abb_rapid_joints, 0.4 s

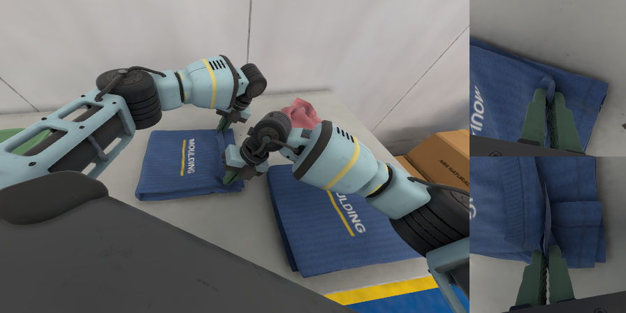R joints 102 5 -80 90 -91 75 52, 411 133 840, -24 41 -88, 43 -77 -48, 5. L joints 116 19 -96 60 77 -107 -111, 607 247 840, -17 44 -88, 44 -76 -47, 7. Torso joints 361. Base. Head 22 52. Camera 200 28 1255, 57 23 -79, 37 -93 0
T_ROB_R: MoveAbsJ [101.6,5.0,-79.9,90.0,-91.2,75.4,51.7], vmax, fine, tool0;
T_ROB_R: g_MoveTo 5.2;
T_ROB_L: MoveAbsJ [116.4,19.2,-96.1,60.4,77.2,-107.1,-110.9], vmax, fine, tool0;
T_ROB_L: g_MoveTo 6.9;
Set_torso [361.0];
Set_base [0.0,0.0,0.0];
Set_head [22.0,52.1];

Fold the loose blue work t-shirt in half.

T_ROB_R: MoveAbsJ [100.7,5.6,-79.7,89.9,-90.9,74.8,50.6], vmax, fine, tool0;
T_ROB_R: g_MoveTo 0.0;
T_ROB_L: MoveAbsJ [116.0,17.7,-96.6,58.4,76.6,-107.4,-111.3], vmax, fine, tool0;
T_ROB_L: g_MoveTo 6.5;
